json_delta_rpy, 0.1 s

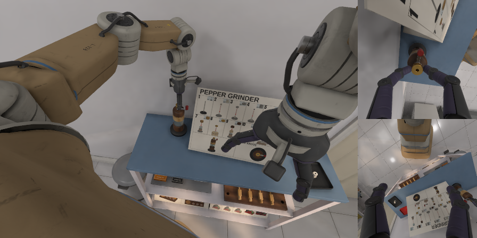R 283 29 406, 0 0 -100, 0 100 0, 126, tips 0 -74 146, 0 74 147. L 482 409 192, 0 0 -100, -72 -70 0, 24, tips 0 20 146, 0 -20 147. Base. Head 41 49. Camera 76 54 717, 49 43 -76, 66 -75 0

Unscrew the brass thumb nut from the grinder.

{"left": {"position": {"x": -0.3, "y": -0.4, "z": 1.5}, "rotation": {"roll": 0.0, "pitch": 0.0, "yaw": -12.3}, "grip": 0.22}}
